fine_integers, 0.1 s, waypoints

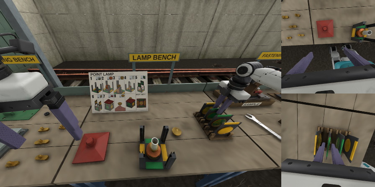R 474 -532 128, 4 -1 -100, -99 9 -4, 26. L 310 199 316, 0 0 -100, 0 -100 0, 128. Base. Head -9 37. Camera 156 -13 548, 79 -12 -61, -15 -99 0
47429,-53166,12795,-20989,23072,-448,2561,31001,19907,31551,31414,2,2,12800,0,0,0,-1510,6506

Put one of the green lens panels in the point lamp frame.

47425,-53145,12700,-21109,22952,-432,0,30984,19915,31567,31416,2,0,12800,-60,11,-6,-1640,6535
